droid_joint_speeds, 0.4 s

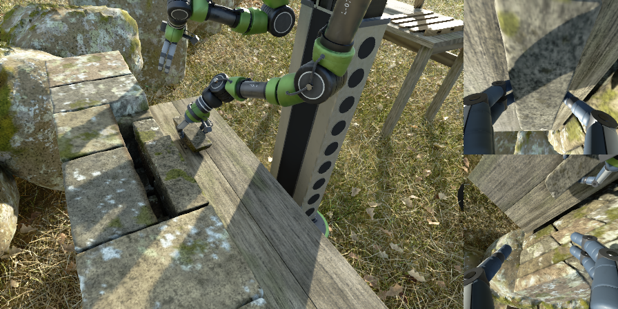R joints 6 -24 131 -43 -104 -72, 325 -334 927, 28 -13 -95, 49 87 2, 93, tips 0 -56 145, 12 55 147, -12 54 147. L joints -68 0 71 -51 -49 -74, 304 -175 711, 10 -34 -94, 99 6 9, 63, tips 0 37 145, 12 -43 147, -12 -43 147. Torso joints 693. Base. Camera 620 675 1389, -38 -65 -65, -88 46 5

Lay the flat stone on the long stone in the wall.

[0.00, 0.00, 0.00, 0.00, 0.00, 0.00, 0.26, 0.000, 0.000, 0.000, 0.000, 0.000, 0.000, 0.000, 0.000, 0.000, 0.15, -0.20, 0.68, 0.33, -0.21, -0.60, 0.62, 0.000, 0.000, 0.000, 0.000, 0.000, 0.000, 0.000, 0.000, 0.000, 0.000, 0.000, 0.000, 0.000]
